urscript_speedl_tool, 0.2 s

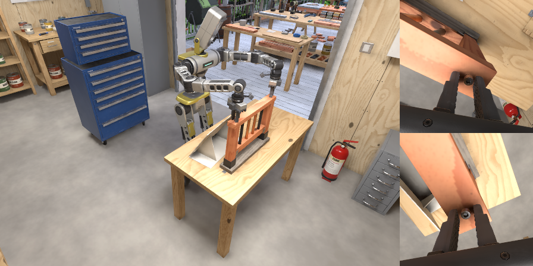R 217 764 1175, -1 100 0, 56 0 -83, 22. L 502 764 1484, 1 100 0, 43 0 90, 22. Base. Camera 1860, 1 59 80, 100 -2 0

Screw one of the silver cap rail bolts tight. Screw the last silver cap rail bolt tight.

speedl(in_tool([0.002, 0.000, 0.000, 0.00, 0.00, -2.07]), a=5) # right
rq_move(204) # right
speedl(in_tool([0.000, 0.002, 0.000, 0.04, 0.00, -2.07]), a=5) # left
rq_move(204) # left
set_base([0.000, 0.000, 0.00])
